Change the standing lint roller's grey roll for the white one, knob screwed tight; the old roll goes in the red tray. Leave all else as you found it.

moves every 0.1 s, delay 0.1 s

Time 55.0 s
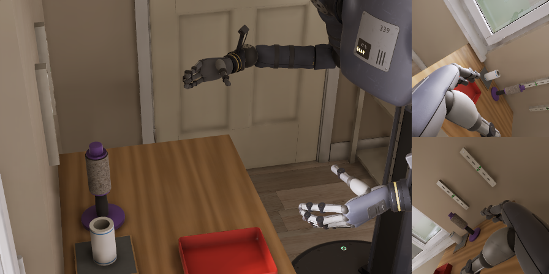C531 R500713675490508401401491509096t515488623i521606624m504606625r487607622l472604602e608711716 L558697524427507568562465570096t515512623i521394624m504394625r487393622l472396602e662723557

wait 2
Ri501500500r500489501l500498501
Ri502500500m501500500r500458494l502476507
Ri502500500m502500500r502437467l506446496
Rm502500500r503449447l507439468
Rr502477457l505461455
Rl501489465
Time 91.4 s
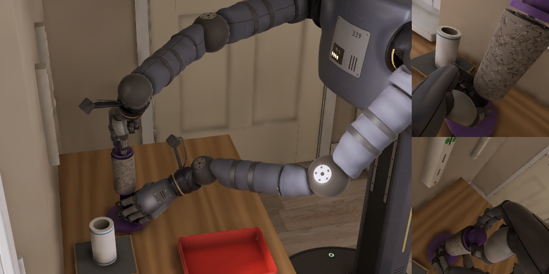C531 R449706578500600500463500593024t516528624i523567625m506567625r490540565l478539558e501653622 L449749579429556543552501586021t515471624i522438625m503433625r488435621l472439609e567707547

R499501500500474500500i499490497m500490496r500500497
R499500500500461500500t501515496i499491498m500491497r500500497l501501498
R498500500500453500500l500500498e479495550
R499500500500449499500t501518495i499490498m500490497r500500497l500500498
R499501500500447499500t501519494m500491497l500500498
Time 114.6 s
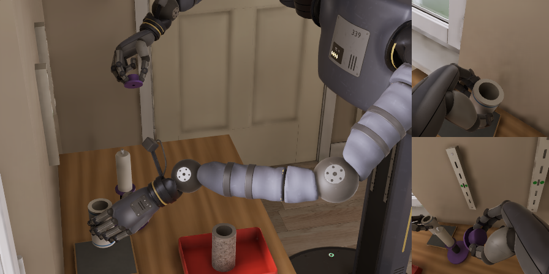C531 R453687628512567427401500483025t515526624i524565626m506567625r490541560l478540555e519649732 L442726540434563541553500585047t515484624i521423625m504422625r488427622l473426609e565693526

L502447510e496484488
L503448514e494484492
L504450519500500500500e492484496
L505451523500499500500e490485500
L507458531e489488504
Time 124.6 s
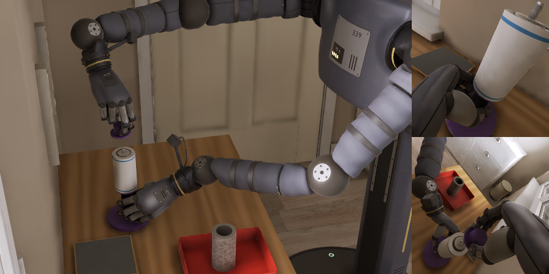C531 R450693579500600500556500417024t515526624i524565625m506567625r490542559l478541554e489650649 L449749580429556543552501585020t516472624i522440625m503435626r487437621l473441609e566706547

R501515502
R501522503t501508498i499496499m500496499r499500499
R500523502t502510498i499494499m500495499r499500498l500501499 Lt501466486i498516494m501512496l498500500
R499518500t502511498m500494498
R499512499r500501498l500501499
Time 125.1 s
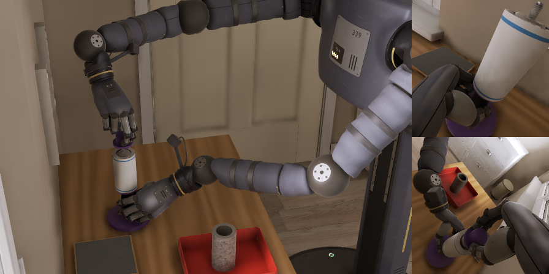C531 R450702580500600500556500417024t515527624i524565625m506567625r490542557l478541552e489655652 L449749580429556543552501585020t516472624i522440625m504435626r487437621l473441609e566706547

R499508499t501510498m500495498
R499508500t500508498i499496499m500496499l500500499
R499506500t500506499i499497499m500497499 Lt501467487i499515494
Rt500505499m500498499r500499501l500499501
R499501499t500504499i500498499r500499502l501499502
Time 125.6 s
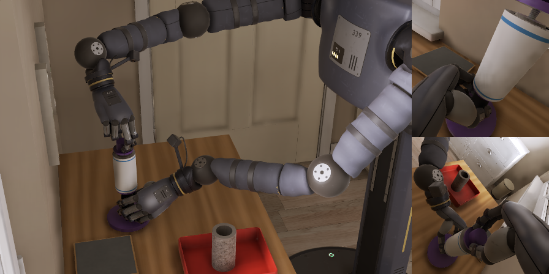C531 R450705580500600500556500417024t515527624i524565626m506567625r490543556l478542551e489657651 L449749580429556543552501585020t516472624i522440625m504435626r487437621l473441609e566706547

Rr500499503l501499503
hold
Rt501508498i499496499m500496499l500500501 Lt500468487m501511496r501502500
R499503499t501510498i499495499m500495499r500500499l500500499
R499504499t501511498r500501498l500501498
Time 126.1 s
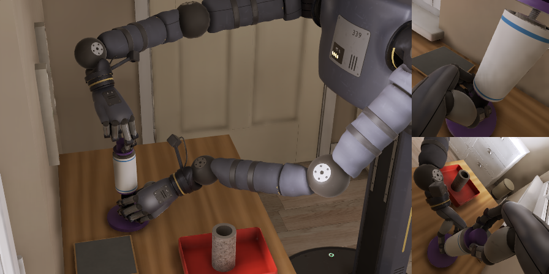C531 R450705580500600500556500417024t515527624i524565625m506567625r490542559l478541554e490657651 L449749580429556543552501585020t516472624i522440625m504435626r488437621l473441609e566706547

R499504499
R499503500500502500500t501509498r500501498
R499502500500505500500t500508498m500496498l500500499
R499502499501510500500t500507498i499496499
R498502499501515500500m500497499e497500520
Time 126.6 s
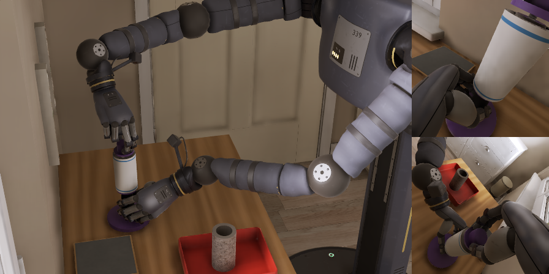C531 R450706580500600500552500415024t515527624i524565625m506567625r490543556l478542551e489658653 L449749580429556543552501585020t516472624i522440625m505435626r488436621l473441609e566706547

R498502500500521500500t501507499i499497499m499496499l501500500
R498502500499529500500t502510498i499495499m499495499
R498502499500535500500t502512497m499494498
R498502499500538500500t501511497m500494498
R498502499500539500500t501510498e499487525
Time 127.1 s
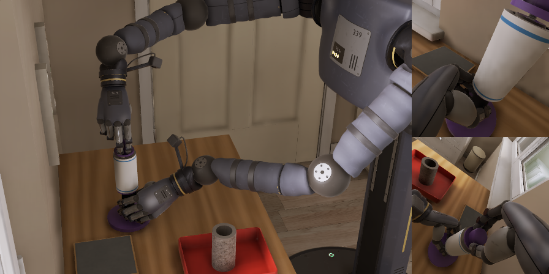C531 R451706579500600501505501400023t516527624i524565625m506567625r490543556l478542551e488659668 L449749580429556543552501585020t516472624i522440625m505435626r488436621l473441609e566706547

R498502499500539500500t500509498i499495499m500495499
R498502499500539500500t500508498i499496499m500496499e500491510
R498502499500539500500t500506499i499497499
R498502499500541500500t500504499i500498499m500498499r500499501l500500501
R498502499500544500500r500499502l500499502
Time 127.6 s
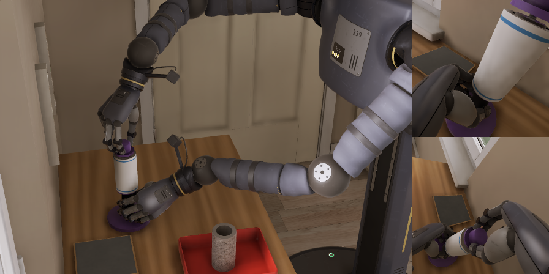C531 R451706579500600500438500421024t515527624i524565625m506567625r490543556l478542551e488653676 L449749579429556543552501585020t516472624i522440625m505435626r488436621l473441609e566705547

R497502499500547500500t501504499m500497499r500499503
R497502499500552500500t501507498i499496499m500495498
R497502500500556500500t502512497i498494499m500493498r500500499e502501457
R497501500500558500500t502516496i498492498m500492497r500501498l500501499
R497501500500558500500t502517496e509502445
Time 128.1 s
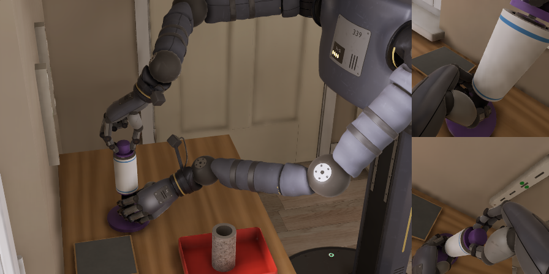C531 R450706579500600500400500503023t516527624i524564625m506566625r490542558l478541553e488654661 L449749579429556543552501585020t516472624i522440625m505435626r488436621l473441609e566705547

R497501500500558500500t501515496i499494498m500495498r500501498l500501498
R497501500501555500500i499495499
R497501501501547499500
R498501501500539499500t503513497i499496499
R498501501500534500500t503511498i499497499m499496499e521492458
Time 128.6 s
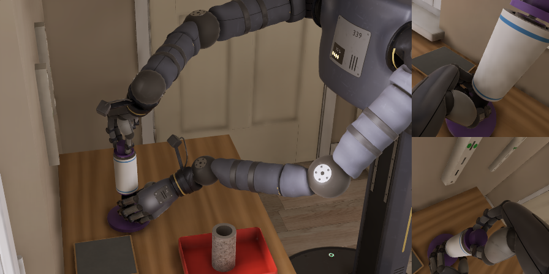C531 R450706579500600500445500584023t514527624i524563625m506566625r490543556l478542551e495656633 L449749579429556543552501585020t516472624i522440625m505435626r488436621l473441609e566706546

R498501501500524500500t503510498
Rm500497499
R498501501500502500500t502509498i500497499 Lt501467486
R498501501t502508498i500498499
Rt502509498
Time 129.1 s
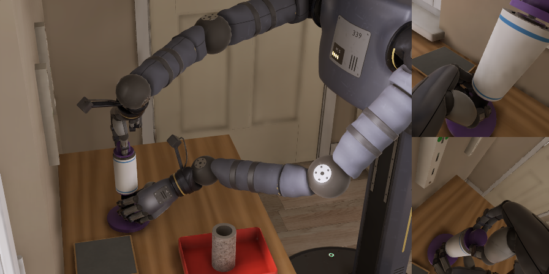C531 R450706579500600500471500596024t515526624i524564625m506566625r490543556l478542551e502654620 L449749579429556543552501585020t516472624i522440625m505435626r488436621l473441609e566706546

hold
R498501500500498500500t501504499i500499500m500499500
R498501501500496500500t500499500i500500501m500501500
R498501501500490500500t500498500i500502500m500502500
R498501500500484500500t500497500i500503500m500503500e486494521
R499501500500474499500t500497500i500505500m500504500
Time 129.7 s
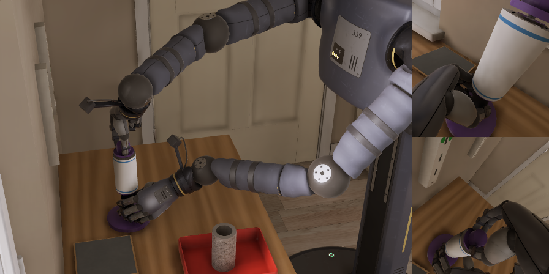C531 R450706579499600500464499593027t515524624i524565625m506567625r490543556l478542551e500654624 L449749579429556543552501585020t516472624i522440625m505435626r488436621l473441609e566706546

R500501500500464499500t500496500i500507500m500505500r500498502l500499501
R499501500500455499500r500499504l500500503
R499501500500448500500t500499500r500497505l501499504
R500501500500444500500m500501500r500499506l501498506
R501500500500443499500i499501500
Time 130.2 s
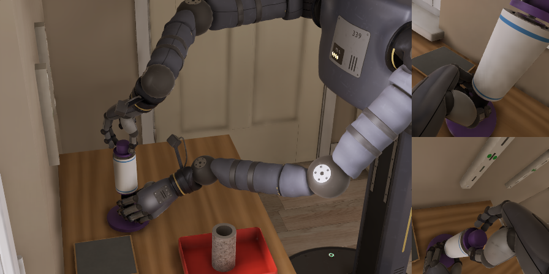C531 R449707579499600501408499538038t515520624i524573625m506573625r490540561l478541554e489651651 L449749579429556543552501585020t516472624i522440625m505435626r488436621l473441609e566706546

R500500500500444499500r500501503l500499504 Li498516494m500512496l497501499
R499501500499444499500r500500502e497497547
R499501500499447499500r500500502
R499500499499453500500
R499501499499456500500
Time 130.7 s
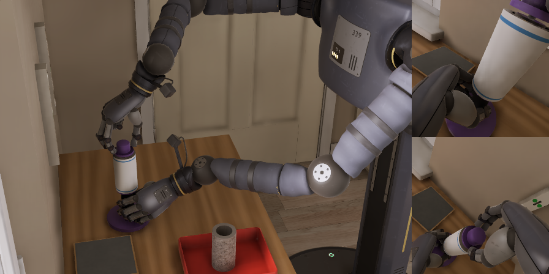C531 R450706580500600501414500449038t515520624i523573625m506573625r490540565l478539559e487650671 L449749579429556543552501585020t516472624i522440625m504435626r488436621l472441608e566706547

R498501499499459499500l501500500
R497501499500462499500 Lt501468487i498515494l499500500
R497501499500462500500
R498501499500461500500
R498500499500460500500
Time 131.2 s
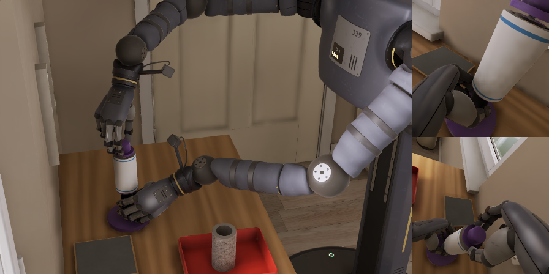C531 R450707580500600501472501404038t515520624i523573625m506573625r490540566l479539559e488654675 L449749580429556543552501585020t516472624i521440625m504435626r488436621l472441608e566706547

R499500498500459500500e502516467
R499502498500459500500
R499503499500459500500
R499500499500468500500
R500500499500484500500
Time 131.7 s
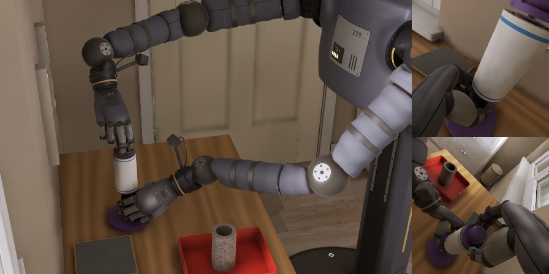C531 R449707580500600500544500410038t515520624i523573625m506573625r490540566l479539559e489659656 L449749580429556543552501585020t516472624i520440625m504435626r488436621l472442608e566706547

hold
R498501501
hold
Rt500505500i500496500m500496500
R499501499501501500500
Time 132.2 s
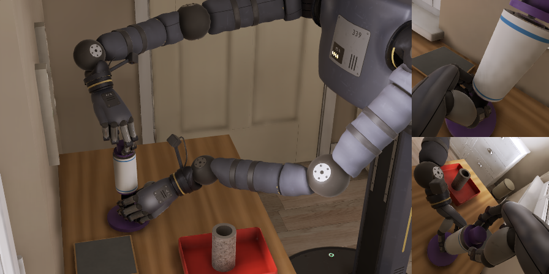C531 R449706580500600500557500418038t515520624i523573625m506573625r490540566l479539559e490658650 L449749580429556543552501585020t516472624i520440625m504435626r488436621l472442608e566706547

Rt500505500i500496500m500496500
R500500501500502500500t500504500i500496500m500496500
R500500501500504500500t500501500i501500500m500500501
R499501500500506500500t501509498i500496499m500496499r500500499l500500499
R498501500500509500500t502522493i499489497m500489496r500500497l500500497
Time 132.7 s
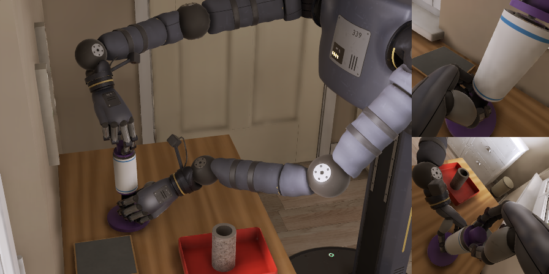C531 R450706580500600500554500416028t515526624i524570625m506569626r490540566l479539559e490658652 L449749579429556543552501585020t516472624i520440625m504435626r488436621l472442608e566706547

R499501501500514500500t503526490i498486496m499487494
R499501500500524500500t503525490i498486496m499486494r500500497
R499501500500536500500i498486496r500500497l501501498e497501540 Lt500468487i500515494l500500501
R499500500499543500500t503525490i498485496l501501498
R499500500499544500500t502524491i498486496r500500497l500501498
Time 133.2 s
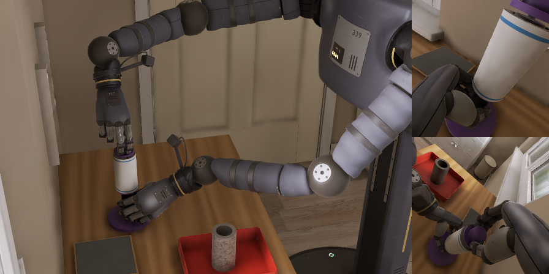C531 R450707580499600501519501402022t516530623i524569625m506567625r491540562l479540556e488660666 L449749579429556543552501585020t516472624i520440625m504435626r488436621l472442608e566706547

R499500499499542500500t502522492i498487497m500489496l500500498
R499501499500541500500t501519493i498488497m500490496r499500497l500500498
R499501498500541499500t501517494i498490497m500491497l500501498
R498501498500541499500t501514495i498491497m500493497r500501498l500501498
R498501499500545500500t501514496i498492498m500493498
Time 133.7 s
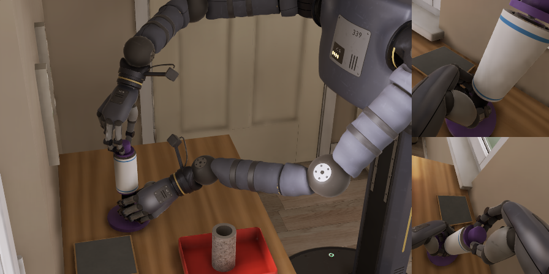C531 R451707580500600500445500416023t515530623i524568625m506567625r490540558l479541553e488656676 L449749580429556543552501585020t516472624i521440625m504435626r488436621l473442609e566706547

R498501499500549500500t502517495i499492498r500501499l500501499
R498501499500553500500t502522492i498489497m500490496r499501499
R497501499500554500500t502524492
R497501499501555500500t502526491i498487497m500488496r500502499e504500450
R496500499501555500500i498486496
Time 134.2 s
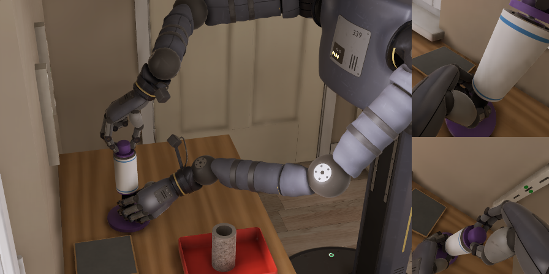C531 R451707579500600499400500501023t515529623i523567625m506566624r490542556l478542551e489657657 L449749579429556543552501585020t516472624i521440625m504435626r488436621l473442609e566706546

R496501499501555500500t503526491i499488497m500489496
R497501500501555500500t503523492i499490497m499491496
R498501501501550500500t504520494i499492498m499493497
R498501500500542500500t504516496i499494499m500495498e519492455
R497502501500537500500t504514497i499495499m500496499
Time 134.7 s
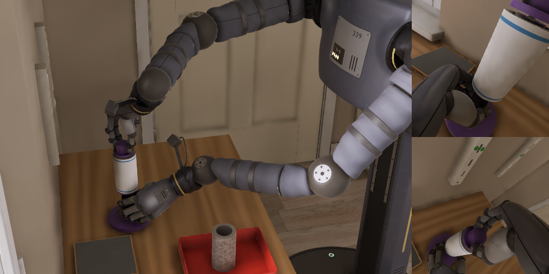C531 R451707579500600500443500582023t513528624i524566625m506566625r490543556l478542551e497657630 L449749579429556543552501585019t516472624i521440625m504435626r488436621l473442609e566706546

R496501502500527500500t504513497i499496499e518488466
R497501501500513499500t504512497i499497499m500497499e511492483
Rt504511497i499498499m500498499
R497501502t504510498
Rt504512497i499496499m500497499
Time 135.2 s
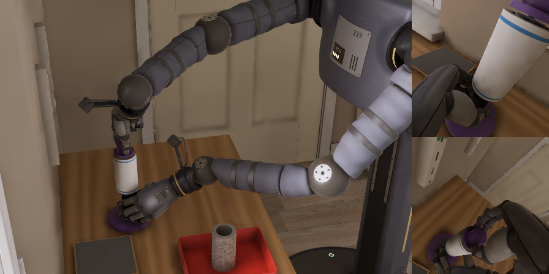C531 R450706579500600500471500596024t514527624i524567625m506566625r490543556l478542551e502654621 L449749579429556543552501585019t515472624i521440625m504435626r488436621l473442609e566706546

R497501502500499500500t502506499i500498500m500499500
R497501502500497500500t499500500i501500500m500501500
R497501502500491499500t500499500i500502500m500502500e491494512
R497502502500484499500t500498500i500504500m500503500
R498502501500474499500t500498499i500505500m500504500
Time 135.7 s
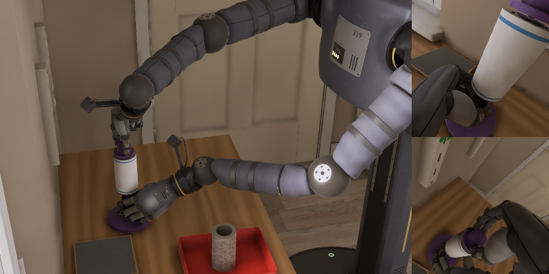C531 R450706579499600500465499594028t513524624i524567625m506567625r490543556l478542551e500654624 L449749579429556543552501585019t516472624i521440625m504435626r488436621l473442609e566706546

R499502501500465499500t500497499i500504500m500505500r500498502l500499502
R499501501500456499500t501497500r500499504 Lt501469487l497500500
R500502501500448499500i500502500r500498507l501498505e481493552
R501502500500444499500t501500500l500499503
R501501500500444499500r500500504l501498504
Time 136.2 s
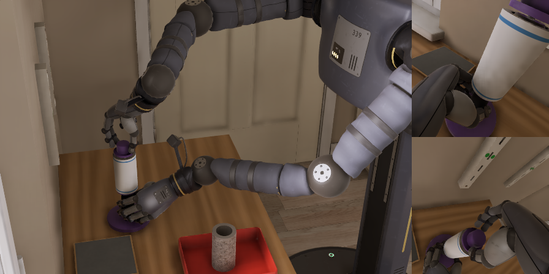C531 R450707580499600500413499549038t514520624i524573625m506573625r490542560l478541554e490652645 L449749579429556543552501585019t516472624i521440625m504435626r488436621l473442609e566706547

R500500500500444499500t500501500r500500502l501498503
R499501500500443499500r500500502l501499503
R499501499499446499500
R498500499499452500500r500500502e501501529
R498500499499456500500r500499501
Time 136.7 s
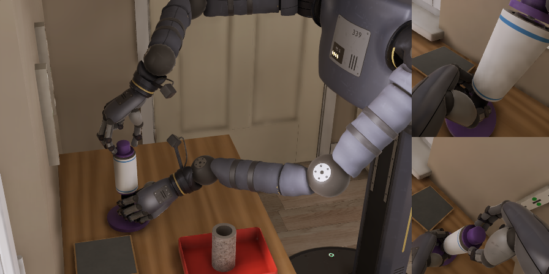C531 R450707580500600501418500443038t515520624i524573625m506573625r490541565l479539559e488651673 L449749579429556543552501585019t516472624i521440625m504435626r488436621l473442609e566706547

R498500499499459499500l500500501
R498501499499461499500
R498501499500462500500
R498501499500461500500
R498501499500460500500
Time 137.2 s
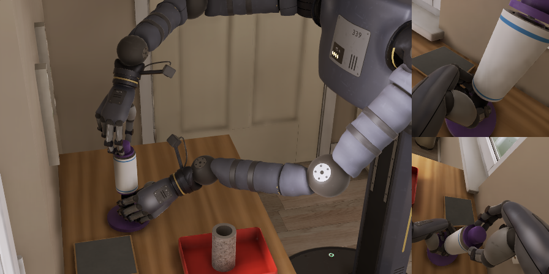C531 R450707580500600501471500404038t515520624i524573625m506573625r490540566l479539560e488654675 L449749580429556543552501585019t516472624i521440625m504435626r488436621l473442609e566706547

R499501499500459500500
R499501499500459500500e502511459
R498501499500458500500
R499502499500467500500
R499500498500483500500
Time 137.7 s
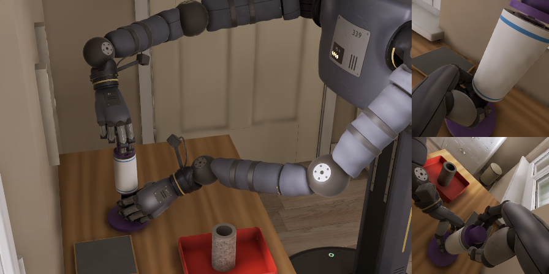C531 R450707580500600500544500410037t515520624i524573625m506573625r490540566l479539560e489659657 L449749580429556543552501585019t516472624i521440625m504435626r488436621l473442609e566706547

R499501500
hold
hold
hold
R499500499t500504500i500497500m500496500
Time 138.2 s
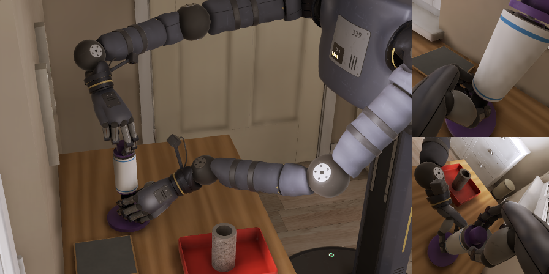C531 R450707580500600500557500418038t515520624i524573625m506573625r490540566l479539560e490658650 L449749580429556543552501585019t516472624i521440625m504435626r488436621l473442609e566706547

R499500499500501500500i500496500m500495500
R499500499500502500500t500504500i500496500
R500500499500503500500t500504500i500496500m501500500
R499501499501505500500i500501500
R499501499500507500500t500503499i499499499m500497499
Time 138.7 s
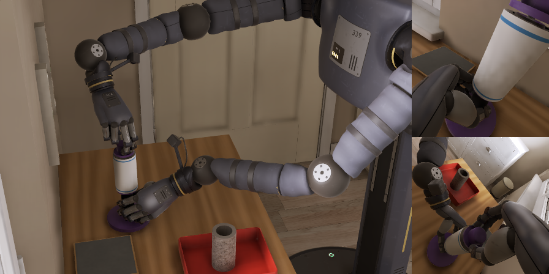C531 R450706579500600500555500416029t515525624i524570625m506569625r490540566l479539560e490658652 L449749579429556543552501585019t516472624i521440625m504435626r488436621l473442609e566706547

R499501500500511500500t502516496i499492498m499490497r500500498l500501498
R499501500500518500500t503531488i498483496m499482494r500500497l501500497
R499501500500530500500t504533486i498482495m499482493l501500497
R500500500500541500500r500500497l501500497e498499544
R500500500499544500500t504529488m500486494r500500497
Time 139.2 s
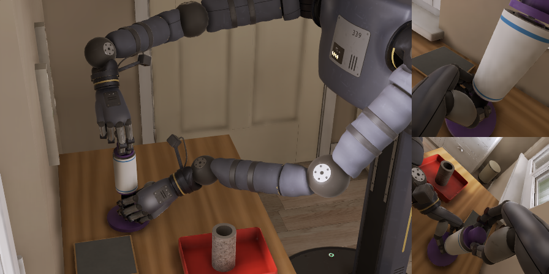C531 R450707579500600501527501404022t514530623i524567625m506565625r490540563l479539557e489661663 L449749579429556543552501585019t516472624i521440625m504435626r488436621l473442609e566706547

R500500499499543500500t504527490i498486496m500487495r500500497l500500498
R500500499500541499500t503521492i498488497m500489496r500500497l500500498
R500500498500541499500t503516495i498491498m500492497l500500498
R500500498500541500500t502512497i499493499m500494498r500501497l500501498
R500500498500542500500t502509498i499495499m500496499l500501498
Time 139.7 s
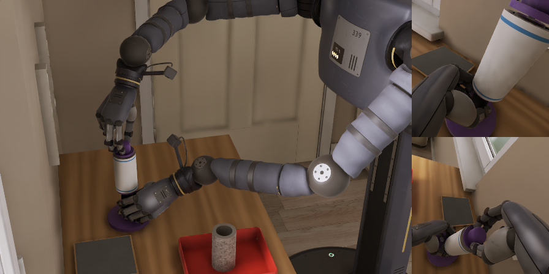C531 R450707580500600500451500413022t514529624i524567625m506566625r491540559l479539554e488657676 L449749580429556543552501585019t516472624i521440625m504435626r488436621l473442609e566706547

R499501498500547499500t502507498i499496499
R499501498500551499500t503507499m500497499r499501499l500501499
R499501498501554500500t503509498m500496499
R499501498501555500500t503514496i499494499m500494498r499502499l500501499
R499501497501556500500t503517496
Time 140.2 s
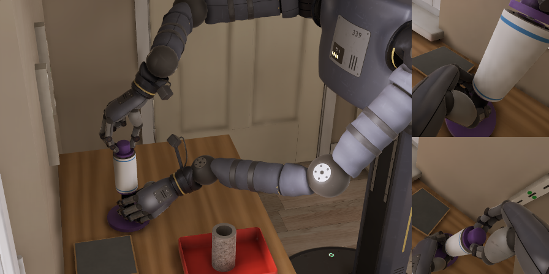C531 R450706580500600499400500491024t514527624i523567625m506565625r490541557l478541551e488658660 L449749580429556543552501585019t516472624i521440625m504435626r488436621l473442609e566706547

R498501498501556499500i499493499m500494498e511502444
R498501498501555499500t503515496
R498501498501553499500t504513496i499494498m500495498
R499501499501546499500t504510498i500496499m500496499
R499502499501538499500t504508498i500498499m501497499e521492456
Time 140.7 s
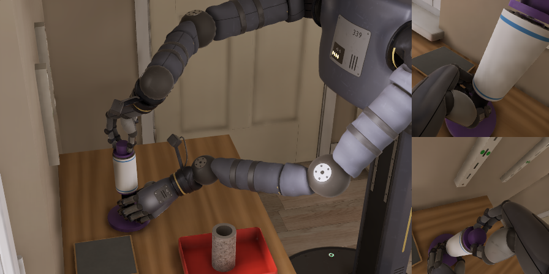C531 R450706579499600499431500572023t513527624i523566625m506565625r490543556l478541551e494659637 L449749580429556543552501585019t516472624i521440625m504435626r488436621l473442609e566706547

R499502500501533499500i500497499
R499501500500521499500
R499501499500508499500t505511498m500496499
Rt505514497i499495499m499495498
R499501500t505515497i499494499m499494498
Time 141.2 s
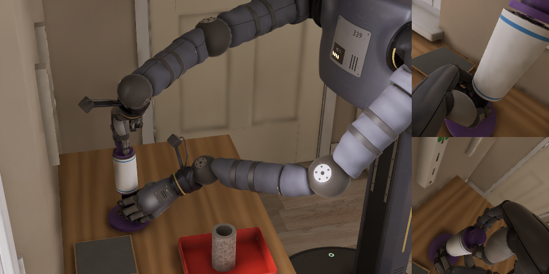C531 R450706579499600500470500595024t513527624i524567625m507566625r490543556l478541551e502656621 L449749579429556543552501585019t516472624i521440625m504435626r488436621l473442609e566706547

Rt505513497m500494498
Rt505511497m500495498
Rt503508498i499496499m500496499e500496501
R499501500500498499500t501503500i500499500m500499500 Lm501512495l496500500
R499501500500495499500t499500500i500501500m500501500
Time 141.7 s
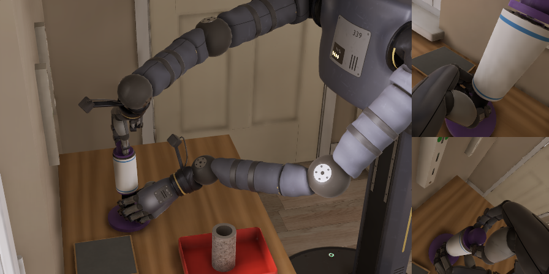C531 R450706579499600500470500595024t514527624i524567625m506566625r490543556l478541551e502655621 L449749579429556543552501585019t516472624i521440625m504435626r488436621l473442609e566706547

R499502500500489499500t500499500i500502500m500502500e489496514
R499502500500482498500t500497500i500504500m500504500 Lt501467487
R499501501500471498500t501496500i500505500m500503500 Lt501466486i499515494
R500501500500461499500t501495500m500505500r500500503l500500503
R500501500501452499500t501496500r500499504l500499503
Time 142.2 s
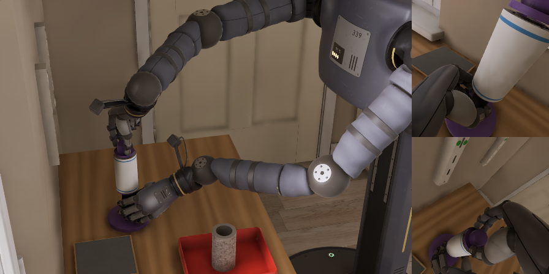C531 R450706579499600500438500579033t513523625i524572626m506571626r490543556l478541551e494654636 L449749579429556543552501585019t516472624i522441625m505435626r488436621l473442609e566706547

R500501500501447499500t501498500i500501500r500498507l501498506e483493553
R501501501500444499500r500499504l500499503
R501502501500444499500r500501503
R500501500500444499500r500500502l500500502
R500501499500444499500r500500502
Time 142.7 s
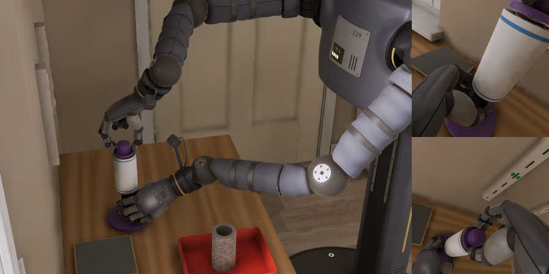C531 R450707579500600501400500502038t514520625i524573626m506574626r490541563l478540556e488652659 L449749579429556543552501585019t516472624i522441625m505435626r488436621l473442609e566706547

R499501499499448499500
R499501500499454499500r500500501l501500501
R498500500499457500500r500499501l501500501e501500516
R498500499499459500500
R498500499499461499500r500499501l500500501
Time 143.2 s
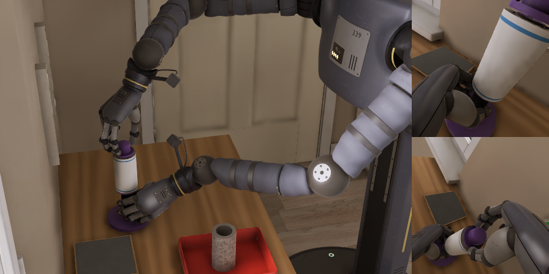C531 R450707580499600501439500421038t514520625i524573626m506574626r490541565l479540559e488653675 L449749579429556543552501585019t516472624i522441625m505435626r488436621l473442609e566706547

R498501499500461499500
R498502499500460500500
R498501499500459500500
R499501499500459500500
R499501498500458500500
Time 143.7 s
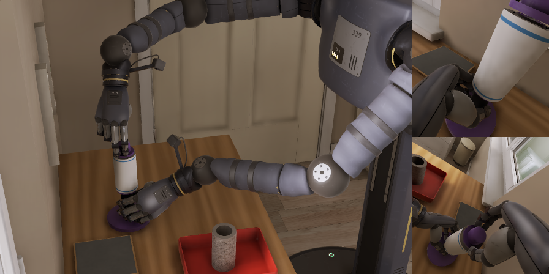C531 R450706580500600500507500400038t514520625i524573626m506574626r490540566l478539559e488658669 L449749579429556543552501585019t516472624i522441625m505435626r488436621l473442609e566706547

R499502499500461500500
R499500499500475500500
hold
hold
R499501501
